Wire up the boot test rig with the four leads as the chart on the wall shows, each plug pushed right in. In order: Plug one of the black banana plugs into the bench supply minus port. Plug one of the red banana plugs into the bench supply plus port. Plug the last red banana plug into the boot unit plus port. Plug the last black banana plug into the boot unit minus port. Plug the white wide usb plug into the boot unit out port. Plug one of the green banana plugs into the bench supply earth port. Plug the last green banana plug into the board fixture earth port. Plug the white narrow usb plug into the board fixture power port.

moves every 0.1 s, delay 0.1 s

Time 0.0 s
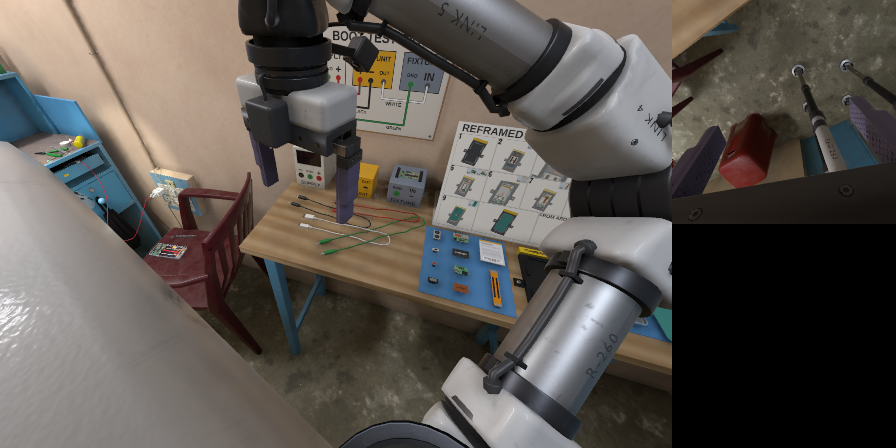C543 R487548313501600500580500439110e565532294

hold
B505502500
B517506500
B532510500
B540513501
B538513501
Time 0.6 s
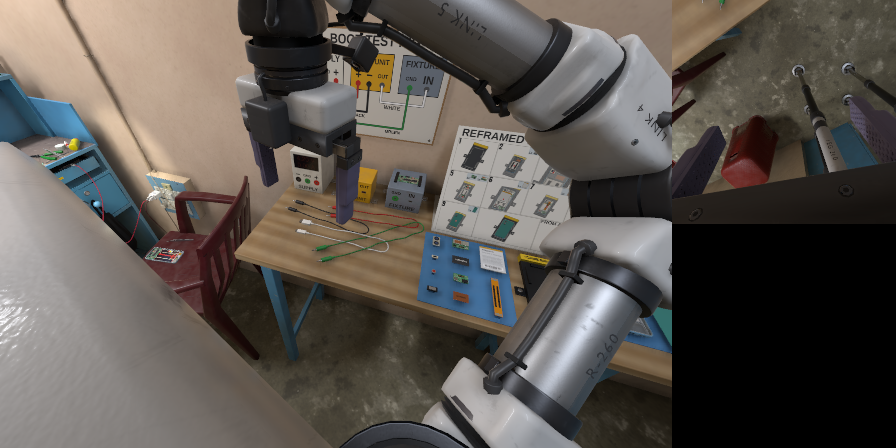C543 R487549313501600500580500439110e565532294

B525509500
hold
hold
hold
hold
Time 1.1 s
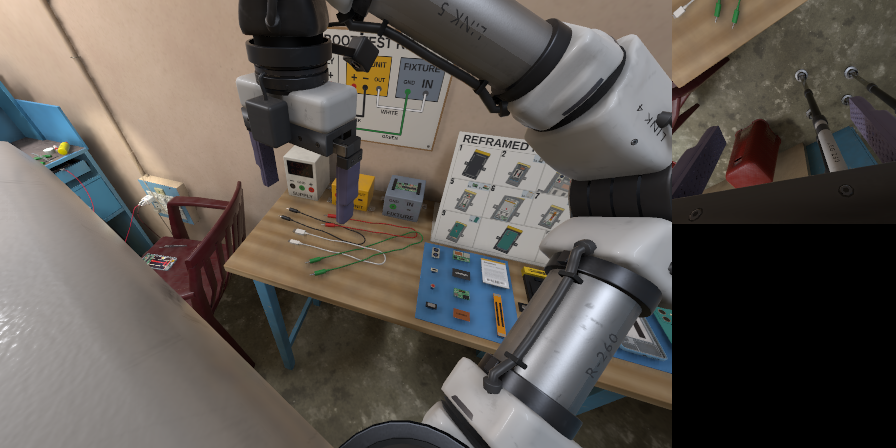C543 R487548313501600501580500440110e565532295

hold
hold
hold
hold
R498501499499500501500
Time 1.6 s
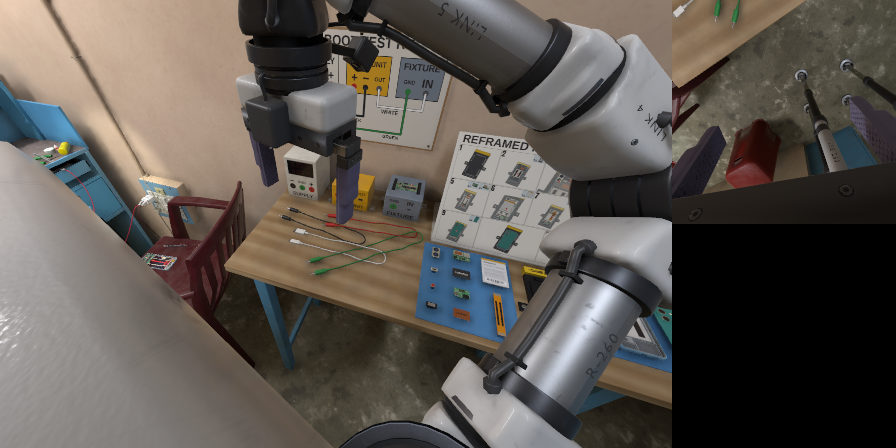C543 R487548313500600500580500439110e565532294

R495503497497500503500
R490505495494500506500e501503501
R486506493492500508500e502503501
R482505490489500510500e502505502
R477505488486501513500e503508503
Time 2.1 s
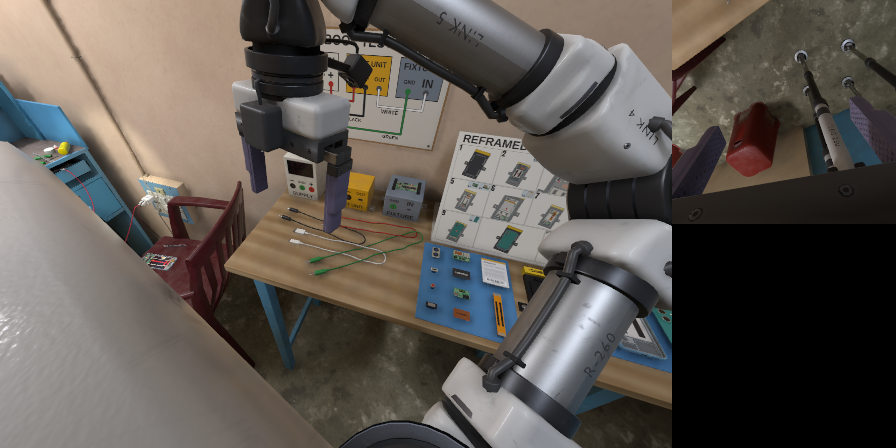C543 R483551311492599492580501439110e566534295

R473503486483502516500e504510503
R470500485480504518500e505511504
R467495484478505520500e505513505
R464488485475507522500e505514505
R463481489471510523500e505516505
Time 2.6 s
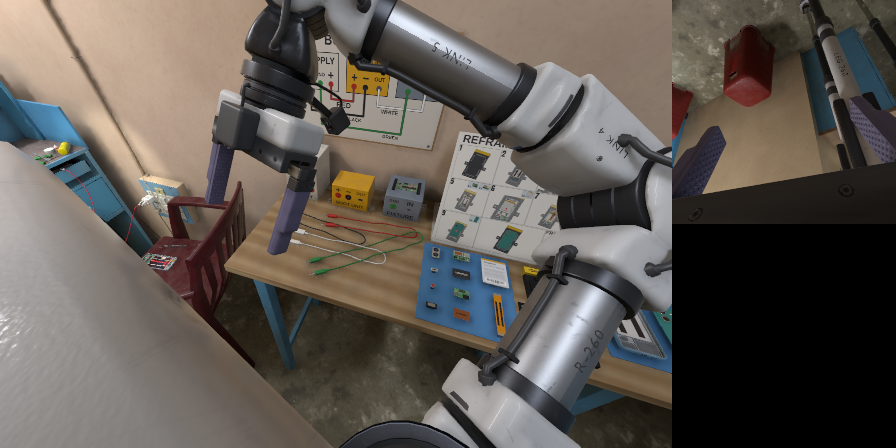C543 R466550303458581459574504433110e568540297

R463473495468513523500e506517505
R464466504465515524500e506518505
R466461516462518524500e506520505
R470459532458521522500e506522505
R475460549455524520500e506522505
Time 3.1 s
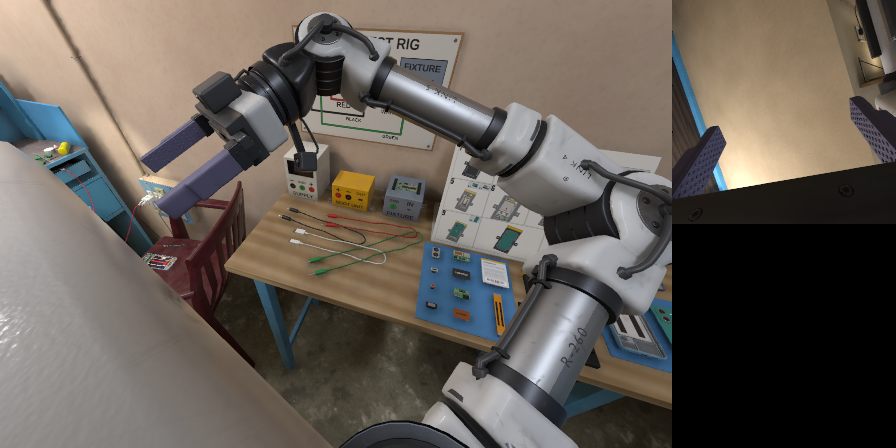C543 R448532307422523442555482418110e570548300

R481466566452526518500e506523505
R488477581450528515500e506524504
R495493594447528512500e505525504
R502511601445528509500e504524504
R506530602444527505500e503523504
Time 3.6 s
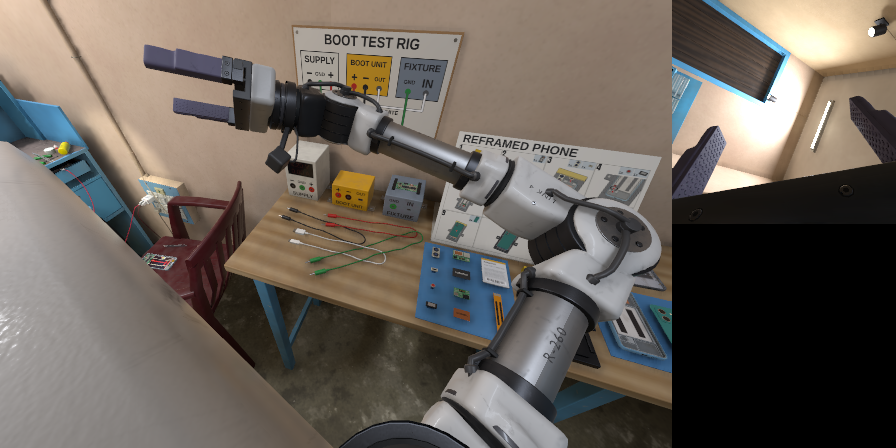C543 R443524348405469492530425441110e572559302

R509545596443525503500e501522505
R511556586443522501500
R511562572443519501500
R510562558445518501500
R508560544447517501500e492511510
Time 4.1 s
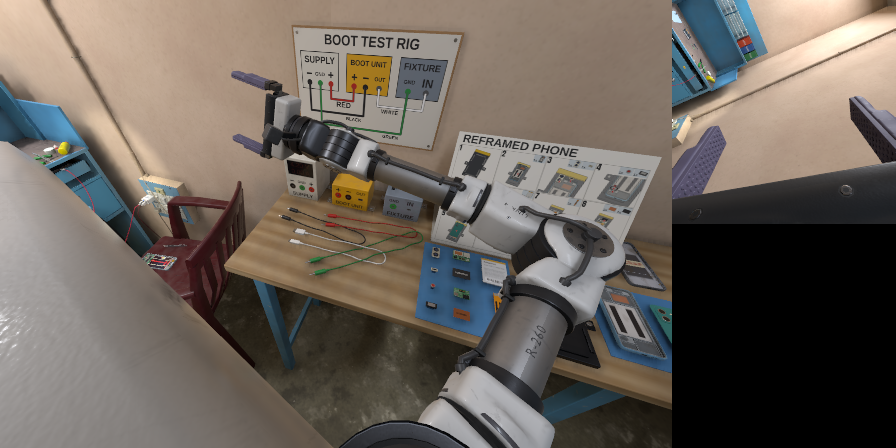C543 R447548386413486547523404514110e572566305

R507555531449515501500e489505511
R506549519451515502500e490504510
R506544510454515502500e488503511
R507541502457515500500e489502510
R509538496461515498500e489500509
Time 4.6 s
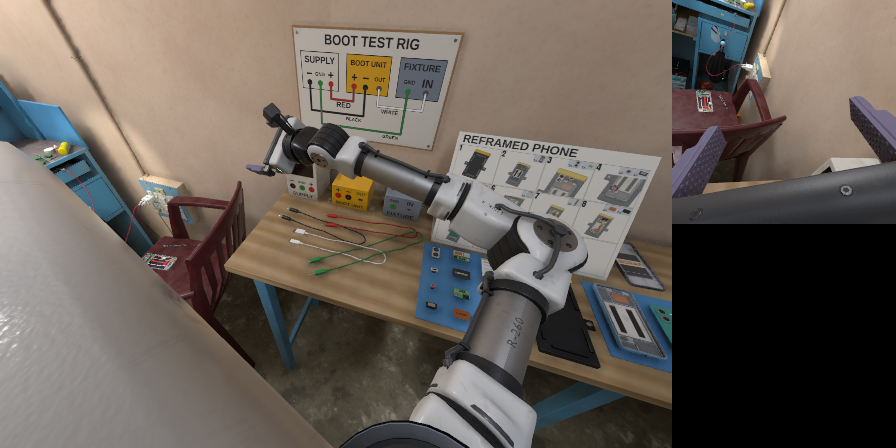C543 R451573398428533561539446575110e567569310

R511534490465514497500e491498507
R513530487469514495500e492497506
R516526486472513493500e492498506
R518523486476513492500e493498505
R520519487480512491500e495496503
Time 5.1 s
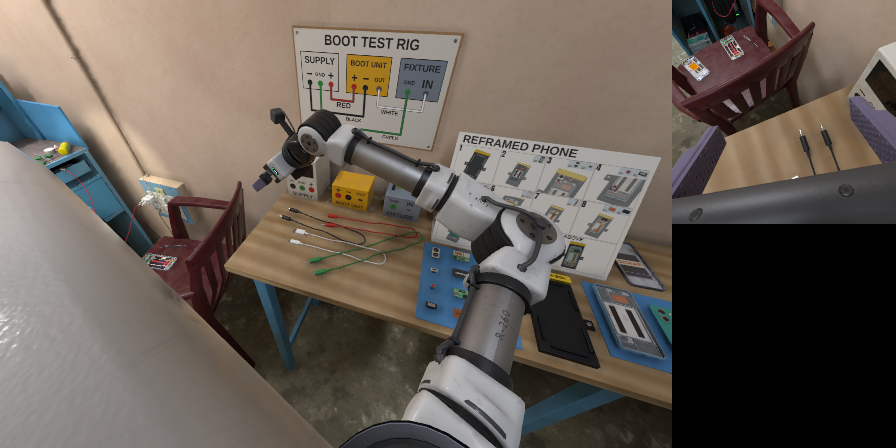C543 R458591392447572546559492581110e562569314

R521515487484511491500e495495503
R521512488486510491500e497498502
R519510490488509491500e495497503
R517508491491508492500e495497503
R514505492493507493500e498497501
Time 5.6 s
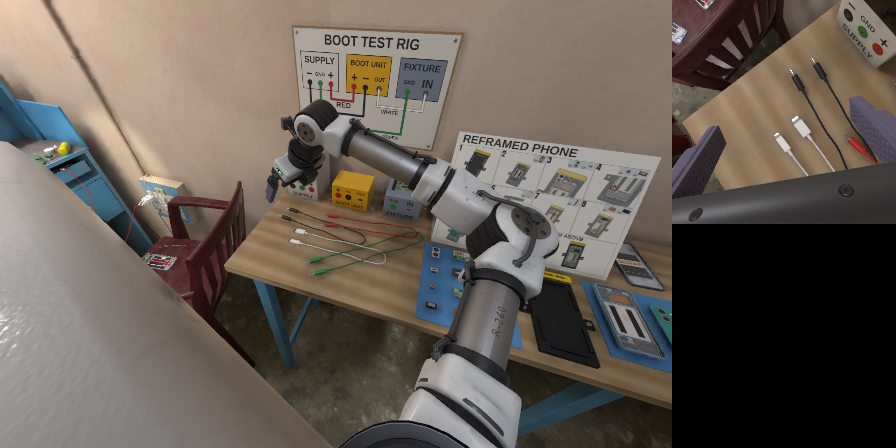C543 R468596387466588534571500570110e560567315

R512503494495505495500e498497501
R508502496496503496500e498497501
R505502498497502498500e500500500
R502500499
hold
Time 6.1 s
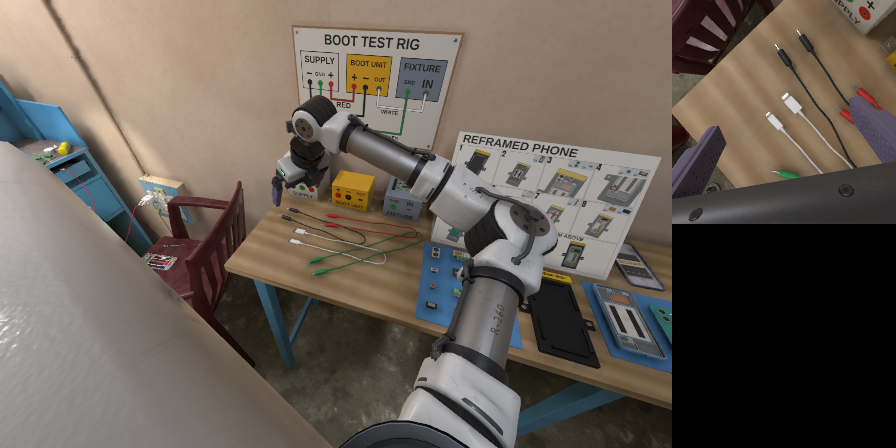C543 R472598385473591530575500566110e560567315

hold
R497510512501494500460
R494520525501487501460
R491530537501481502460
R490532541502479503500
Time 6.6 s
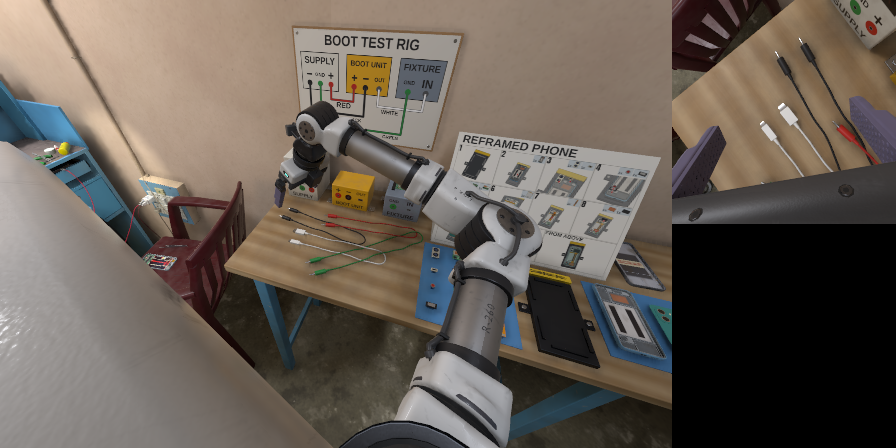C543 R470604393467591526564501577096e555573319

R490533540503482503460
R491531537503486503460
R492526530502491502460
R495520523501495501467e481507508
R497510512501498500500
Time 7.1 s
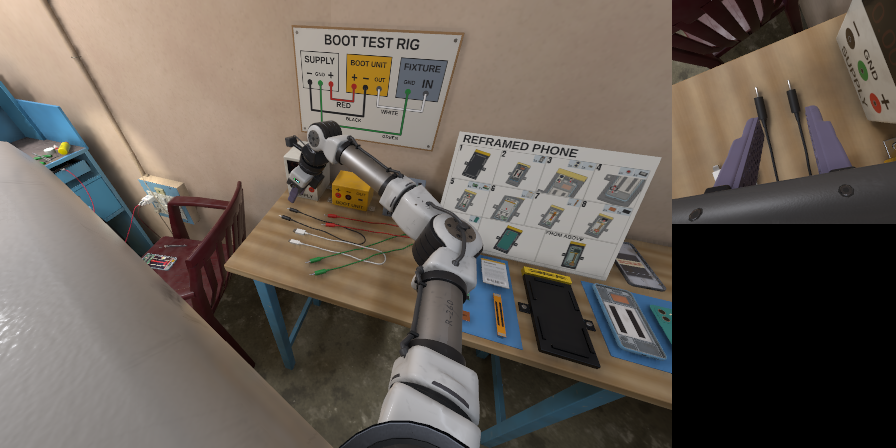C543 R466618409459589521546501589031e545583325

R499503505
R500500501501500500500
R501500500
R500501500
R498507501
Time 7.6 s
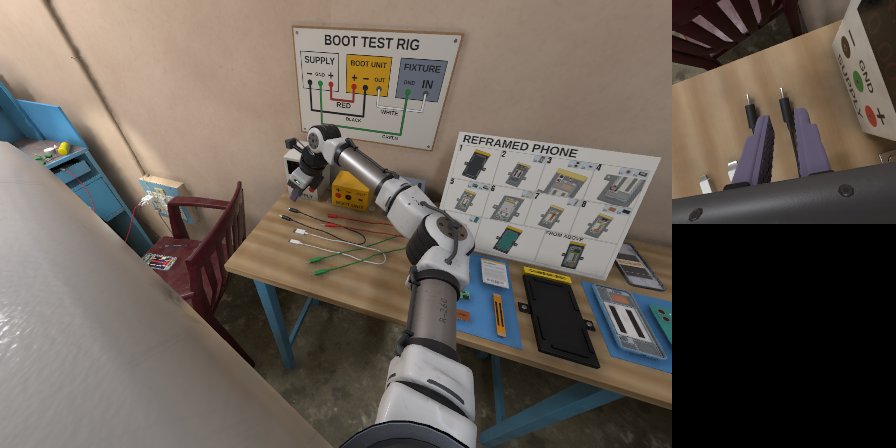C543 R466620411458588521545500589019e542583326

R495514502
R494520503500499500500
R494523503
R495522502
R497518501
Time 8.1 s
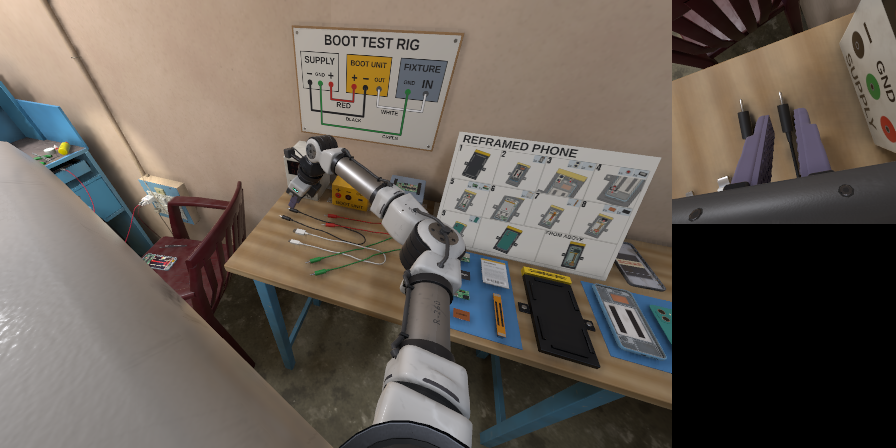C543 R463628413458588521544500590019e540587326

R499514500
R500511500e500504500
R500507500e501502499
R500504500
hold
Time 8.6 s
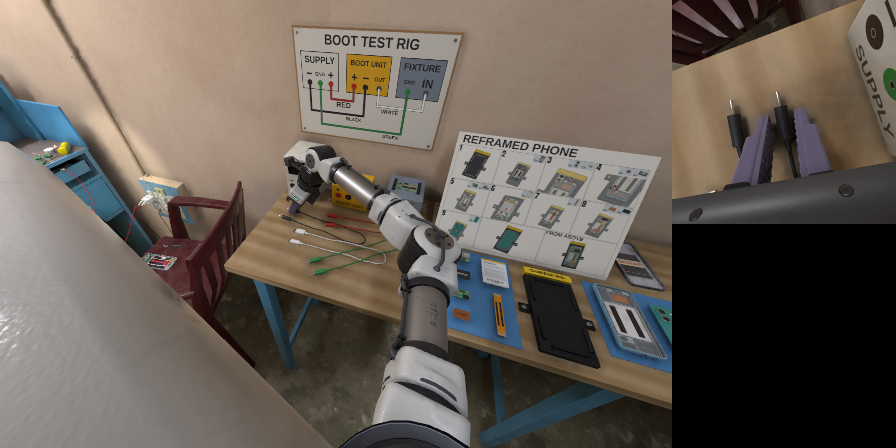C543 R463634413458588521544500590019e539591326

hold
R500500500500499501480
hold
R500500500500500500500
hold
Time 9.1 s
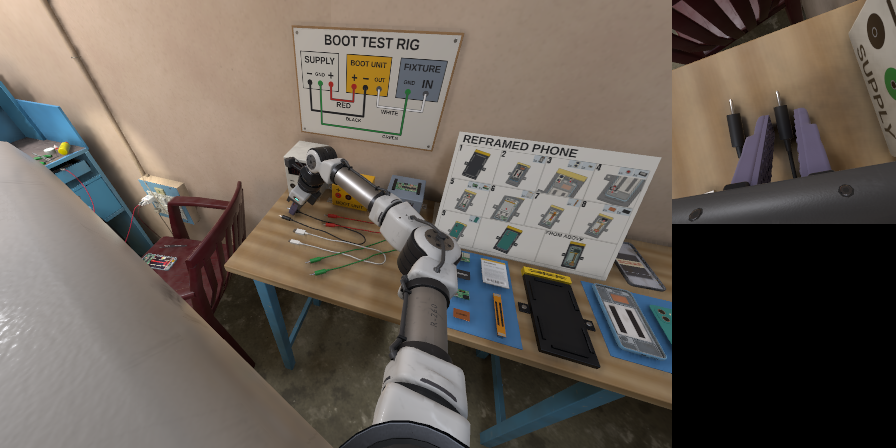C543 R463634413457588521543500590011e539591326

hold
hold
hold
hold
R499487500499504499500
R497473501497509498500e495481504
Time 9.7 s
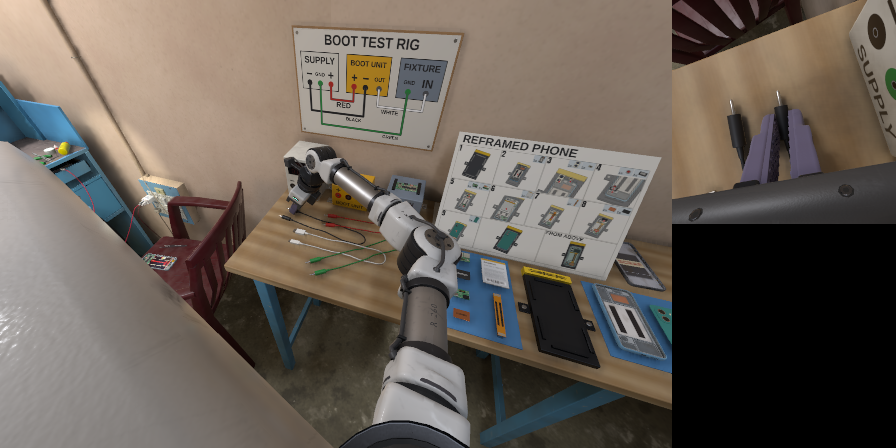C543 R463633413458588521545500589010e539590326

R493462502496518497500e491470506
R491464502495527495500e486466507
R489474502495535494500e482469506
R489487503496539495500e477476507
R489495503498541496500e477482505
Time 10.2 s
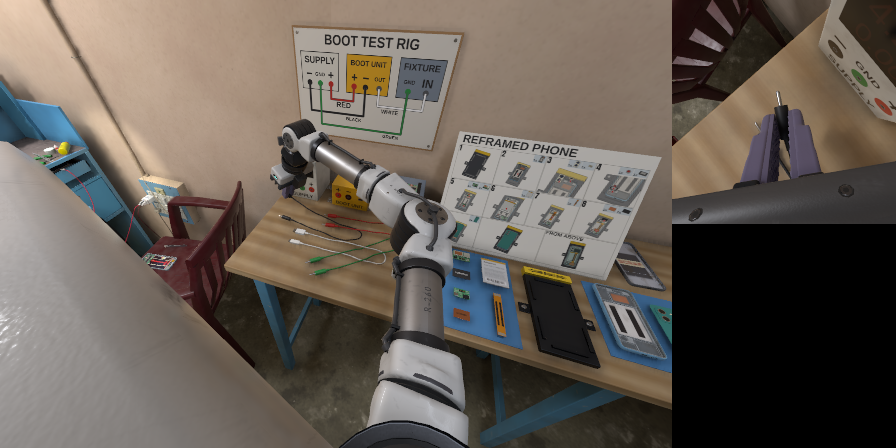C543 R459618414475593528577502563010e534577329

R489498503501542497500e475486505
R490501503504542498500e474490505
R491505504506541499500e471492505
R495509510507539499500
R499511517508535500500
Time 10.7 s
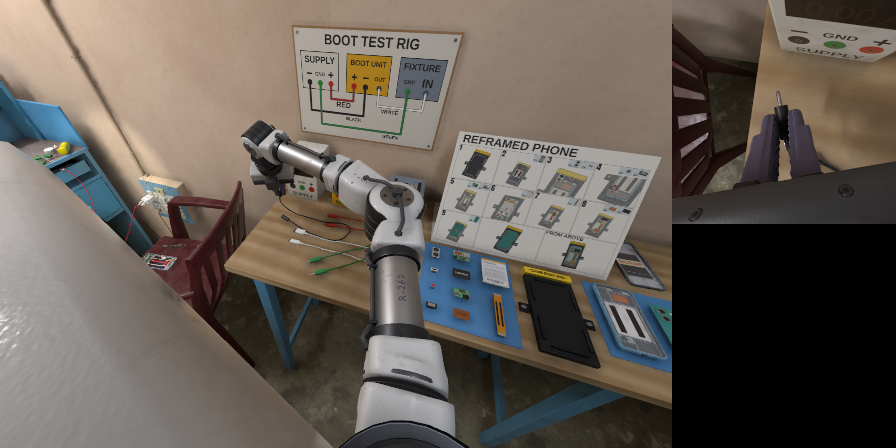C543 R454619416503591540600498496010e521571331

R503513520507524501500
R506512519504512501500
R505508512502504500500
hold
hold
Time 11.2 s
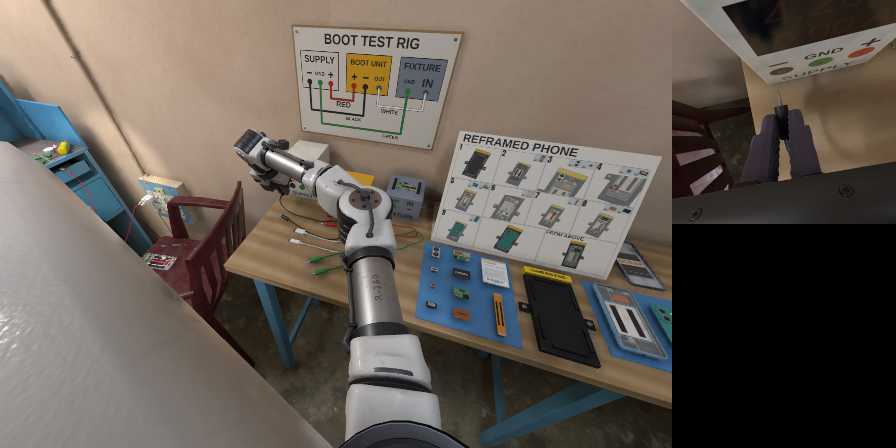C543 R455624424516588544594500467010e510573333

hold
R504500502
R507500503
R508501504
R505501504
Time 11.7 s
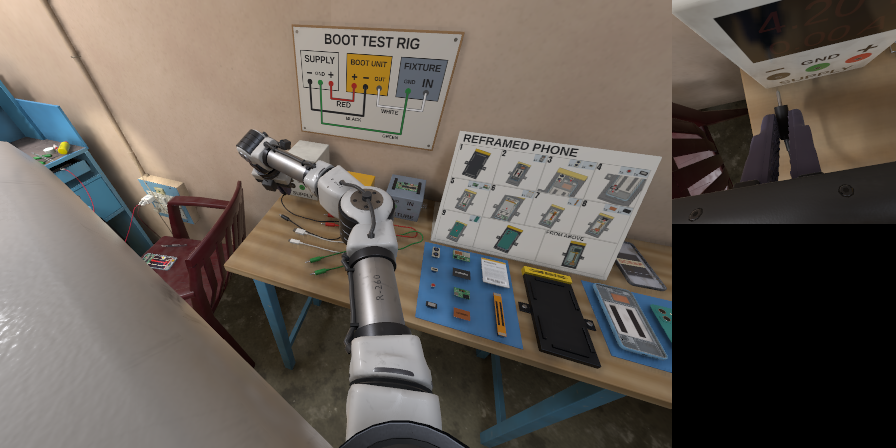C543 R457624424515588545594500467010e511574333

R503500504
R502500504
R502500505
R502500505
R502500506
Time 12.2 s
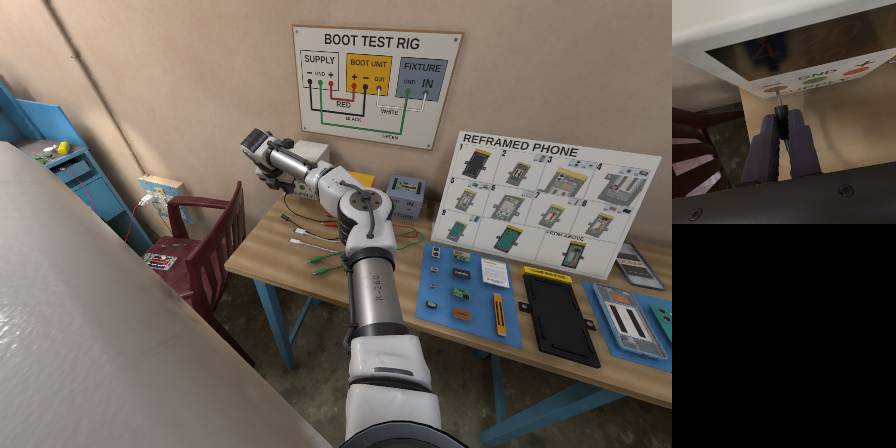C543 R458624427515588544594500467010e510574333

R504500507500501500500
R506499509501501500500
R508499511502501499500
R508499512
R510499513503501499500
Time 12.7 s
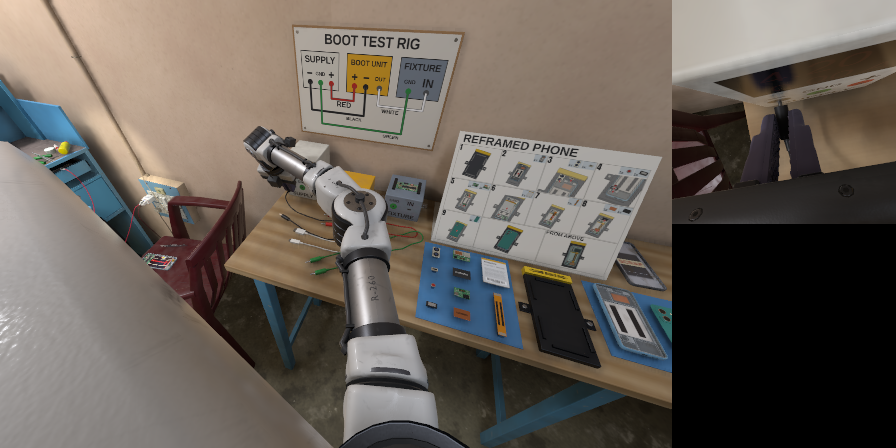C543 R459624429515589544594500467010e507575333

hold
hold
hold
R504500505501501500500
R501500502500500500510e500496499
R500500501
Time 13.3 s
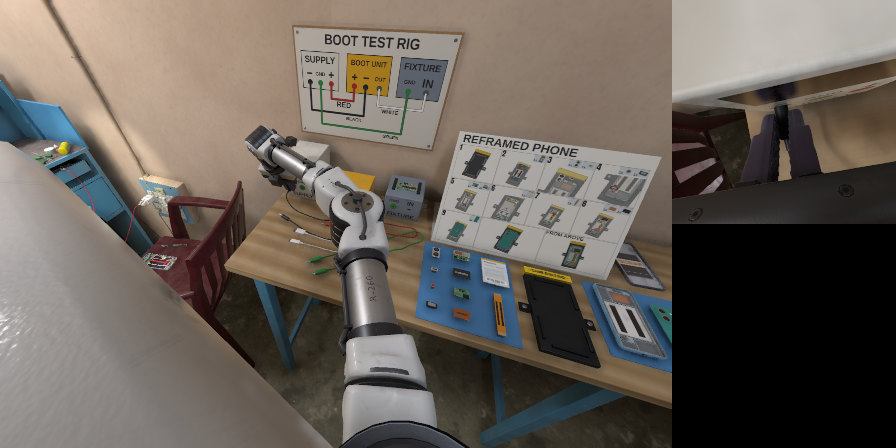C543 R459624430514589544594501467010e507575333

hold
hold
hold
hold
R500498499
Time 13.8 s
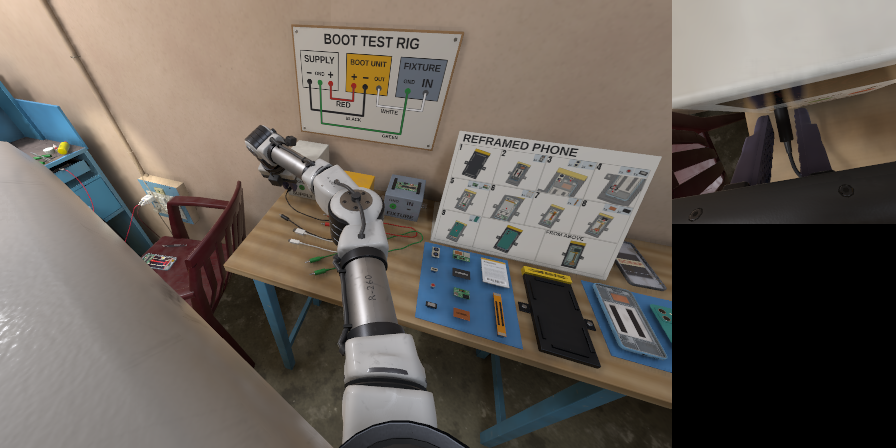C543 R459624430515589544594500467020e506574333

R499490496500499500500
R498480491499496500500
R498474481496485499500
R502475472494474499500
R515483471493465500500e557493493
